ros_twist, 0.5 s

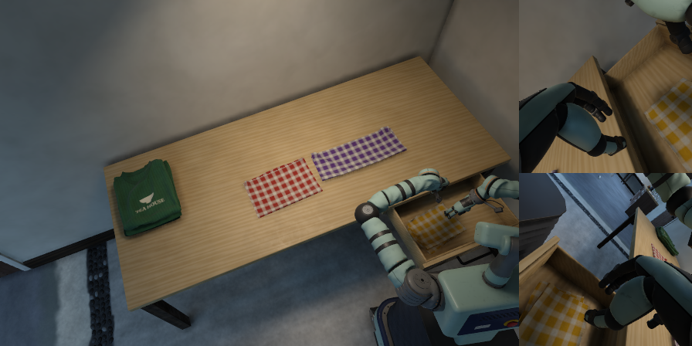R 403 -84 902, 0 2 -100, -10 100 2, 35, tips 13 16 104, 18 63 105, 3 63 105. L 525 -55 901, 1 -1 -100, -37 93 -2, 34, tips 13 -16 105, 18 -62 105, 3 -62 105. Base. Camera -131 677 2394, 51 1 -86, -13 -99 -9

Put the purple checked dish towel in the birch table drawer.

right_twist: {linear: {x: 0.000, y: -0.003, z: 0.000}, angular: {x: 0.01, y: 0.00, z: 0.00}}
right_gripper: {position: 0.035}
right_thumb: {thumb_x: 0.000, thumb_y: 0.000, thumb_z: 0.000}
right_index: {index_x: 0.000, index_y: 0.000, index_z: 0.000}
right_middle: {middle_x: 0.000, middle_y: 0.000, middle_z: 0.000}
left_twist: {linear: {x: 0.000, y: -0.003, z: 0.000}, angular: {x: 0.01, y: 0.00, z: 0.00}}
left_gripper: {position: 0.034}
left_thumb: {thumb_x: 0.000, thumb_y: 0.000, thumb_z: 0.000}
left_index: {index_x: 0.000, index_y: 0.000, index_z: 0.000}
left_middle: {middle_x: 0.000, middle_y: 0.000, middle_z: 0.000}
cmd_vel: {linear: {x: -0.002, y: 0.062}, angular: {z: 0.024}}
